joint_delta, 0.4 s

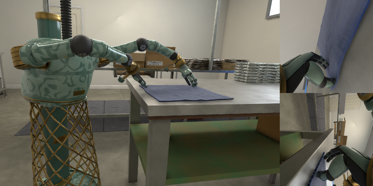R joints 105 -17 75 76 -48 -19 -80, 304 267 814, 42 55 -72, -73 68 9, 38, tips 12 14 104, 18 65 106, 3 65 105. L joints 121 31 -47 51 -99 63 47, 486 475 814, 37 32 -87, -73 68 -6, 38, tips 12 -14 104, 17 -65 105, 4 -65 105. Torso joints 502. Camera 785 -483 969, -54 81 -22, 82 56 4

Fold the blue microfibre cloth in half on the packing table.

R497499501496500497498487t501507500i500492500m500493500 L495503502494500501503490t501495500i500506500m500506500
